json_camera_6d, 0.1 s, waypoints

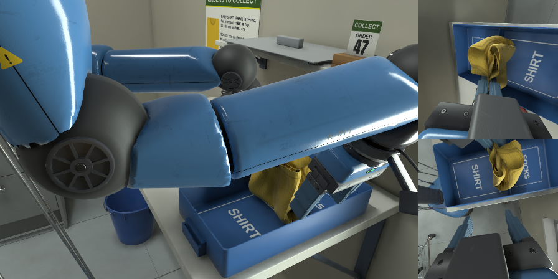R 171 94 451, -19 69 70, 88 -19 42, 71. L 138 36 597, 44 67 59, -80 59 -7, 7. Base. Camera 1257, 1 -90 -44
{"right": {"position": [0.171, 0.094, 0.451], "rotation": [-0.428, -0.702, 0.570, 0.884, -0.195, 0.424], "gripper": 0.071}, "left": {"position": [0.138, 0.036, 0.597], "rotation": [0.398, 0.447, -0.801, -0.804, 0.590, -0.070], "gripper": 0.007}, "base": [0.000, 0.000, 0.000]}

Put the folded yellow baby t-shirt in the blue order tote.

{"right": {"position": [0.170, 0.094, 0.451], "rotation": [-0.429, -0.700, 0.571, 0.884, -0.193, 0.426], "gripper": 0.071}, "left": {"position": [0.144, 0.039, 0.602], "rotation": [0.400, 0.456, -0.795, -0.800, 0.598, -0.059], "gripper": 0.005}, "base": [0.000, 0.000, 0.000]}
